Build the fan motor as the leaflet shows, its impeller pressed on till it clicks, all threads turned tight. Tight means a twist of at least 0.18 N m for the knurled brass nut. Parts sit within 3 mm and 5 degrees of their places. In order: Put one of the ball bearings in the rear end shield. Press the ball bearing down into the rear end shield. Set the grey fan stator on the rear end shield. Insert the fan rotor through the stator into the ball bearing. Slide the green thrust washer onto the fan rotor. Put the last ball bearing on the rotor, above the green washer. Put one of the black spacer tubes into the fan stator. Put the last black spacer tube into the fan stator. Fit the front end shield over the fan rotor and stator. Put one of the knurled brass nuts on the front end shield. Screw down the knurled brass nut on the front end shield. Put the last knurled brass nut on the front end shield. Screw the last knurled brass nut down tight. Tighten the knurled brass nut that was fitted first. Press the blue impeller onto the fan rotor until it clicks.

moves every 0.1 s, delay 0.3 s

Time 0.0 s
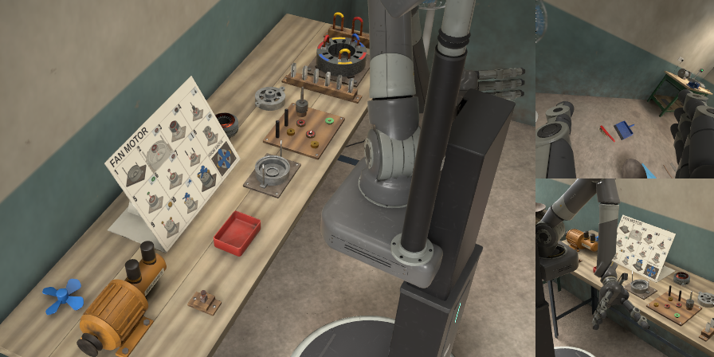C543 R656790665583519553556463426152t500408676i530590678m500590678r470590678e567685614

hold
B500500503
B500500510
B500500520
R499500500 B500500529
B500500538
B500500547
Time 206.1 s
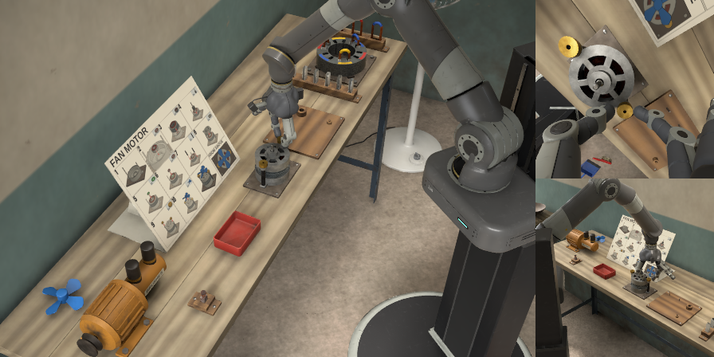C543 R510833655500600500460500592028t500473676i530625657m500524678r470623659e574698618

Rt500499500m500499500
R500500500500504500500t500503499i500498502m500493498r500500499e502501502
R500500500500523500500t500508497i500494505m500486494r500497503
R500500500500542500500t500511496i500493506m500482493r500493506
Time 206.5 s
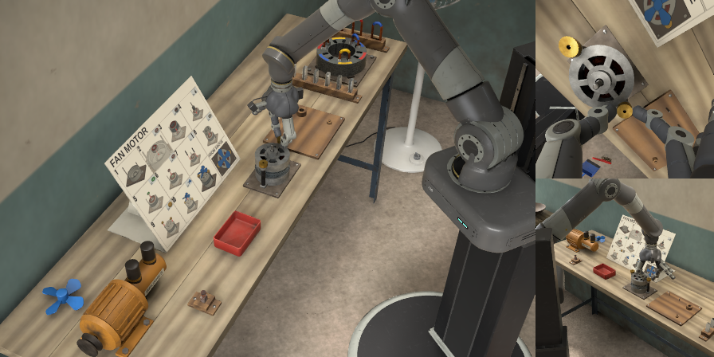C543 R510833655500600500460500592023t500475676i530625657m500522679r470623659e574698618

R499499499500550500500i500492506r500492506
R500499499500552500500t500510497i500492506r500491506
R500499499500552500500i500492506m500483494r500493505e490498487
R500499499500552500500i500492505r500492505
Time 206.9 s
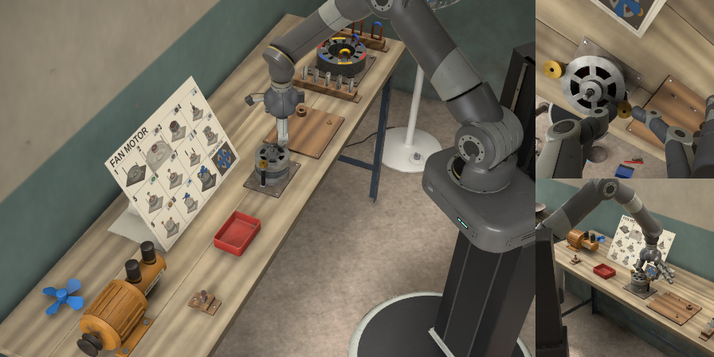C543 R510833655500600500512500599019t500477675i530618662m500520677r470617664e571697615

R500500500500552500500i500492505r500492505
R499500499501552500500i500492505
R499499499501552500500i500492505r500494503e488500484
R500499500500551500500i500492505r500495502
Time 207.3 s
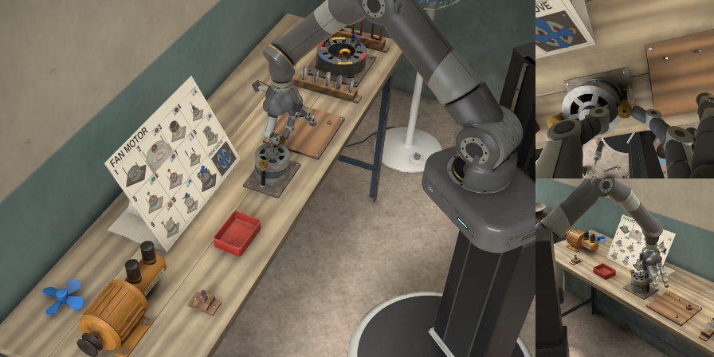C543 R510833655500600499579501561019t500477675i530608669m500520678r470606671e566697609

R500500500500551500500
R499500499500548499500r500495502
R499500500500530499500i500499500r500495502
R500500500500511500500
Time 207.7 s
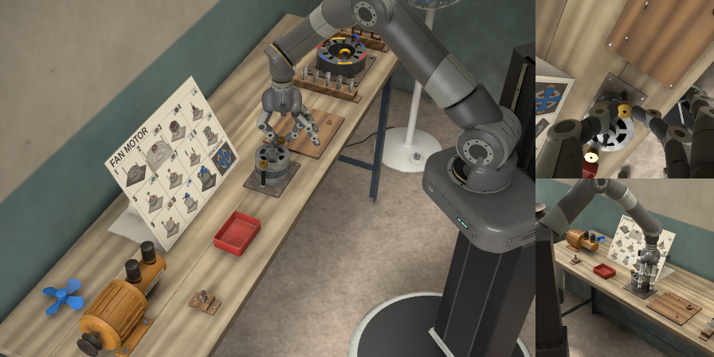C543 R510833655500600500599500487019t500478675i530600675m500520678r470599674e560697602

R500500501
Ri500498501
hold
hold
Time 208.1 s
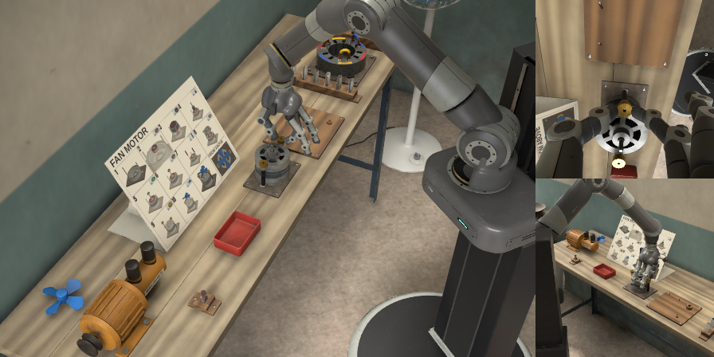C543 R510833655500600500592500460019t500478675i530598675m500520678r470595676e558698599

Ri500498500
Rt500499502i500503498m500494499r500505498
Rt500473508i500514492m500520506r500513493
Rt500447506i500523486m500553505r500520489
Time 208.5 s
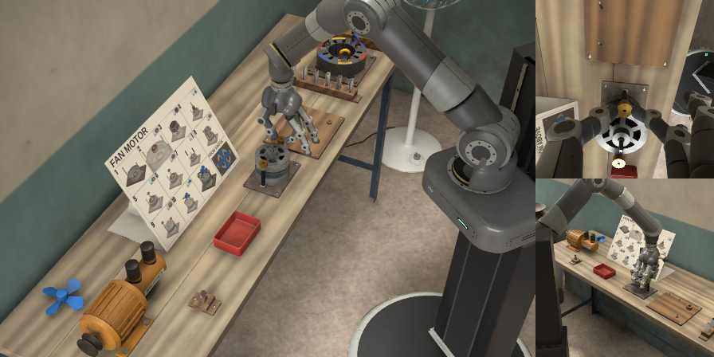C543 R510833655500600500592500460019t500478675i530596676m500520678r470595676e558698599

Rt500439501i500520487m500554503r500521487
Rt500450494i500516489m500547496r500518487
Ri500510492m500529493r500511491
Rt500488496
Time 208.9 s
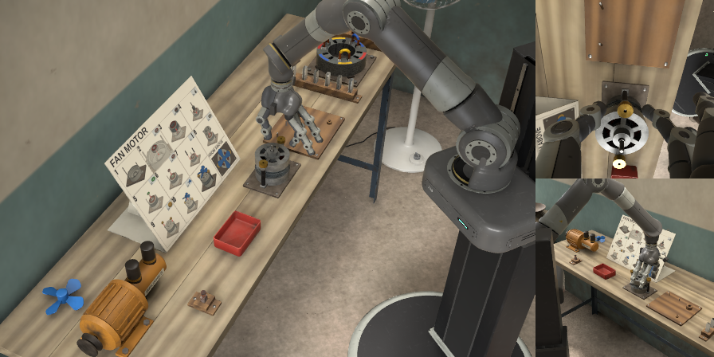C543 R510833655500600500592500460101t500437684i530615665m500561685r470614666e558698599

Rt500493497r500504496
Rt500500499m500499499r500503497
R500494500t500509499m500489500
R500488500
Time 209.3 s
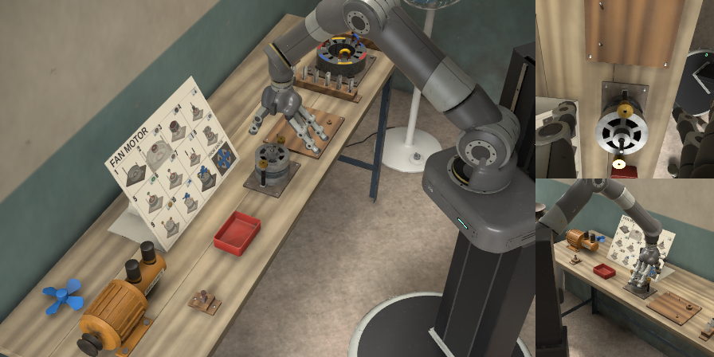C543 R510833655500600500592500461152t500410677i530624657m500589679r470622659e558698599

R500481500t500510499m500490499
R501478499t500508499m500490499e509488496
R500480499t500507499m500490499e509489497
R500485500500498500500t500506500m500489500
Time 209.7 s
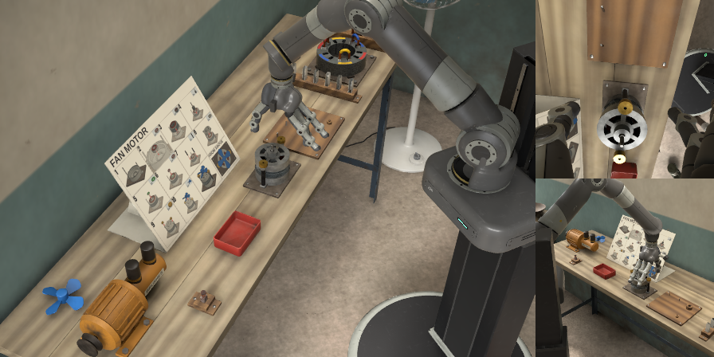C543 R510828655500600500592500461135t500419677i530625657m500578679r470621660e559696597

R500492500500487500500t500506499m500488500
R500498500500476500500t500507499m500487500
R500500501500471500500t500508500m500488500
R500500500500471500500t500508500m500488500
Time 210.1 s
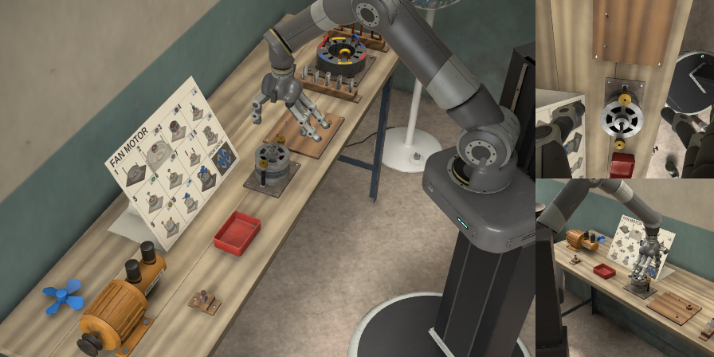C543 R510822655500600500595500468115t500427676i530625657m500565678r470621660e563692597

R500500499500471500500t500509500m500488497
R500500499500471500500t500509500m500488493
R500500501500471500500t500510500m500488487e508499511
R500500500500471500500t500510500m500487485
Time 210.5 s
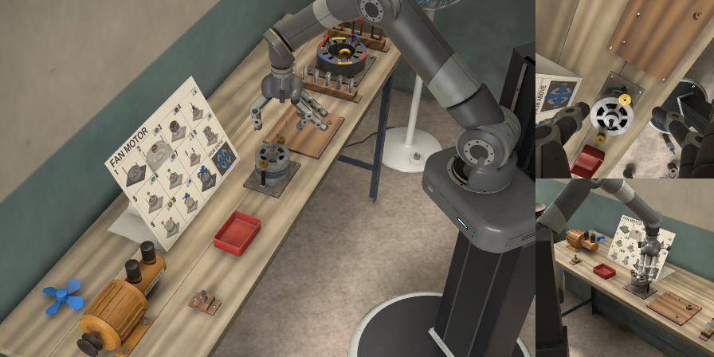C543 R510822655500600500600500507095t500434676i530625657m500552678r470621660e565692599

R500500500500471500500t500510500m500489489
R500500500500471500500t500509498m500490494
R500499500500471500500t500511491m500491498
R500499500500471500500t500512487m500494500
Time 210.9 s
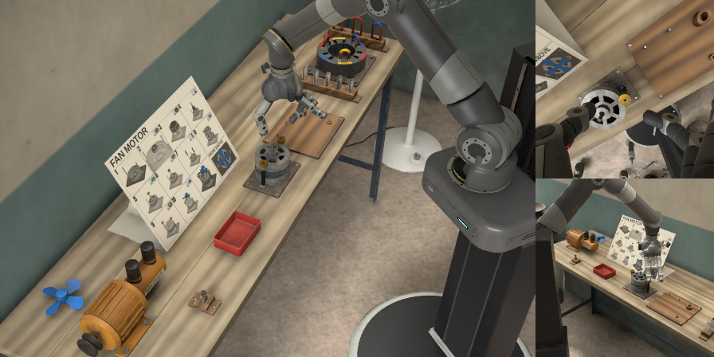C543 R510822655500600500584500555064t500446676i530625657m500533662r470621660e568691604

R500500500500471500500t500512484
R500500500500471500500t500512488m500499500e508501511
R501500500500471500500t500509494
R501500500499471500500t500507498
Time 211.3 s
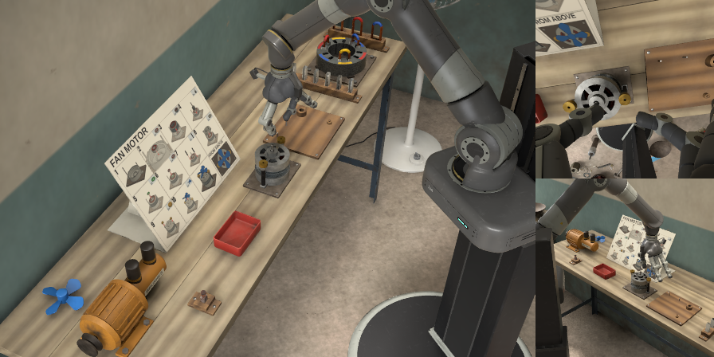C543 R510822655500600500551500586041t500461664i530625657m500525660r470621660e571691607

R500500499499471500500t500505500
R500500500500471500500t500494503m500498499
R500500500500471500500t500503501m500499500r500505496
R500500500500471500500
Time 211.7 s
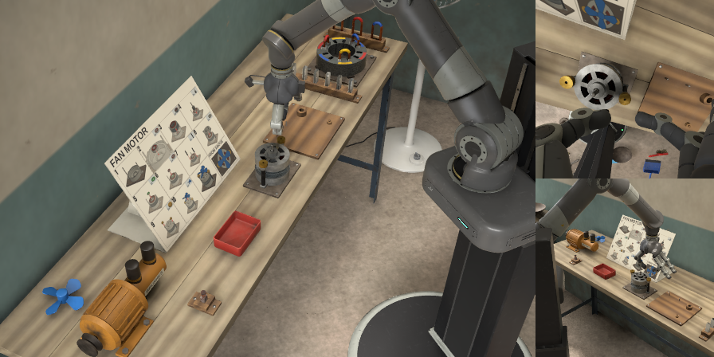C543 R510822655500600500514500599032t500469657i530625657m500525660r470621660e573691610

R500500500500471500500m500501500r500503497
R500500500500471500500e508502509
R500500500500470500500
R501500500500470500500
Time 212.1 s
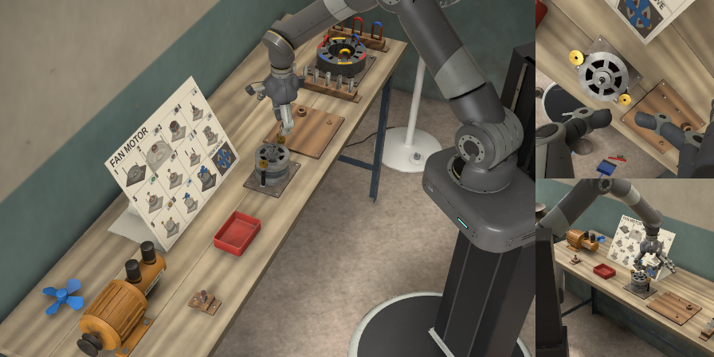C543 R510822655500600500464500593029t500472659i530625657m500524660r470625657e576692614

R500500499500471500500
R500500499500471500500
R500500500500471500500
R500500500500471500500
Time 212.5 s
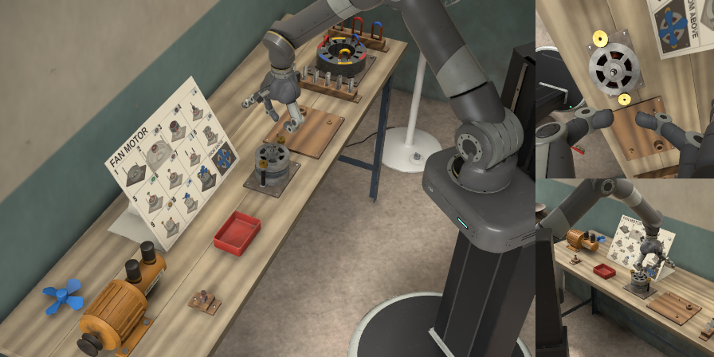C543 R510822655500600500426500568029t500473658i530625657m500525660r470625657e579693617

R500500501500471500500e507504510
R500499500499471500500
R501500500500471500500
R500502500500473500500
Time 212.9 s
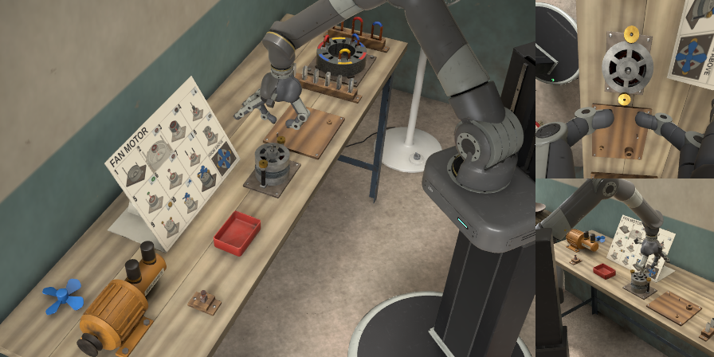C543 R510822655500600500406500534029t500473658i530625657m500525660r470625657e581693619

R500509499500484500500
R500517500500495500500
R500524500
R500526500
